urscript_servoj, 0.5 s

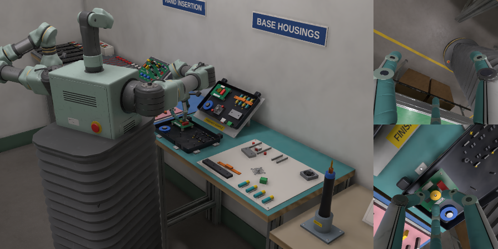R joints 86 8 -99 67 -122 104 34, 559 -39 838, -7 -9 -99, -99 13 5, 28, tips 0 -22 147, 20 11 147, -19 11 147. L joints 113 97 -79 138 -128 151 -72, 219 422 1041, 0 0 -100, 56 -83 0, 142, tips 0 82 147, 71 -41 147, -71 -41 147. Torso joints 329. Base. Camera -1076 -988 1711, 78 44 -44, 48 -88 -2
servoj([1.5065, 0.1419, -1.7308, 1.1682, -2.1243, 1.8116, 0.5862]) # right
rq_move(204) # right
set_thumb([0.000, -0.022, 0.147]) # right
set_index([0.020, 0.011, 0.147]) # right
set_middle([-0.019, 0.011, 0.147]) # right
servoj([1.9777, 1.6866, -1.3727, 2.4165, -2.2260, 2.6393, -1.2501]) # left
rq_move(0) # left
set_thumb([0.000, 0.082, 0.147]) # left
set_index([0.071, -0.041, 0.147]) # left
set_middle([-0.071, -0.041, 0.147]) # left
set_torso([0.329])
set_base([0.000, 0.000, 0.0000])

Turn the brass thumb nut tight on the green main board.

servoj([1.5962, 0.1324, -1.9003, 1.3386, -2.1082, 1.6523, -0.2409]) # right
servoj([1.9785, 1.6857, -1.3729, 2.4169, -2.2251, 2.6392, -1.2488]) # left
set_base([0.000, 0.000, 0.0003])
